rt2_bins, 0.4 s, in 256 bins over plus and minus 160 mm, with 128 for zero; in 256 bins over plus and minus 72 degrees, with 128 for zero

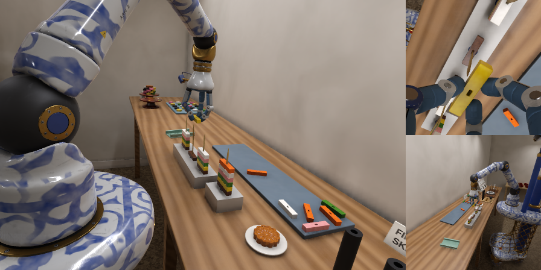R 424 362 189, -3 -1 -100, 100 0 -3, 19, tips 0 -19 147, 14 9 146, -14 9 146. Base. Camera 167 -382 383, 34 89 -31, 94 -33 7

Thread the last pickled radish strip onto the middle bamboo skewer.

0 125 130 120 128 129 128 248 128 128 128 128 128 128 129 128 127 128 128 128
